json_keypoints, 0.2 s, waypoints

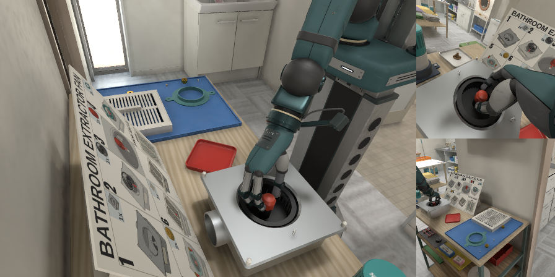R 566 318 83, -5 30 -95, 99 13 -1, 31, tips 13 23 124, 22 69 125, 4 69 124. Base. Camera 837 544 496, -38 -67 -64, -89 45 5
{"arm": {"points": [571.6, 282.0, 197.6, 540.6, 314.7, 83.5, 591.4, 321.2, 83.0], "thumb": [12.7, 22.6, 123.9], "index": [21.7, 69.0, 124.9], "middle": [3.8, 68.7, 124.2]}, "base": [0.0, 0.0, 0.000]}

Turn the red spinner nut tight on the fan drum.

{"arm": {"points": [563.4, 317.2, 202.7, 542.8, 306.8, 82.0, 588.5, 333.1, 83.5], "thumb": [14.2, 22.2, 124.4], "index": [21.7, 69.5, 124.9], "middle": [3.8, 70.1, 125.2]}}
